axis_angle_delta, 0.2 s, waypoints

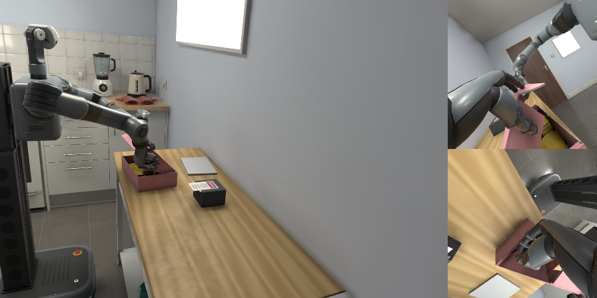R 505 -288 940, 77 40 -50, -60 15 -79, 4, tips 16 36 124, 24 57 125, 6 57 125, -13 57 121. L 454 -18 980, -22 -67 -71, 4 72 -70, 84, tips 17 1 125, 28 -97 125, 6 -101 124, -17 -93 121. Base. Camera 254 -1598 1478, 38 87 -32, 92 -37 9

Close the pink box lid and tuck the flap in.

right position: -0.3 -0.1 -0.5; rotation: 0.39 0.65 -0.65 0.1; gripper: 0.4; thumb: 0.1 0.0 0.0; index: 0.0 0.0 -0.1; middle: 0.0 0.0 0.0; ring: 0.0 0.1 0.0
left position: -0.3 -0.2 -0.7; rotation: 0.89 -0.36 -0.27 1.9; gripper: 6.8; thumb: 0.0 -0.4 0.0; index: 0.0 0.2 0.0; middle: 0.0 0.4 0.0; ring: 0.0 0.0 0.0
base: 0.0 0.0 0.0
